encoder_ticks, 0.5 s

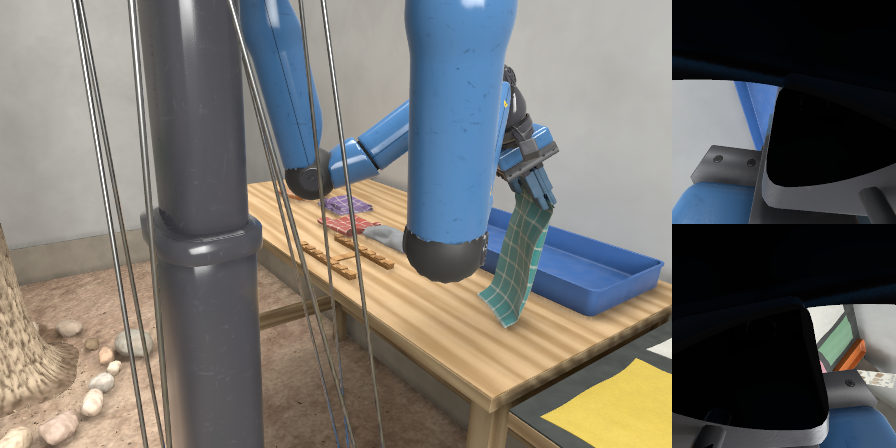R joints -34 1 128 -30 -109 -44, 448 -97 249, 48 -24 -84, 75 -39 54, 5. L joints -28 6 121 1 -95 -89, 495 -10 250, 47 -27 -84, -75 38 -54, 5. Torso joints 766. Base. Camera -299 -580 478, 52 79 -32, 84 -55 1
1667,2057,3504,1710,812,1548,5,1732,2121,3427,2064,971,1035,5,766,0,0,2048

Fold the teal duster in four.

1690,2074,3521,1726,857,1437,0,1720,2126,3455,2001,980,1119,0,766,0,0,2048
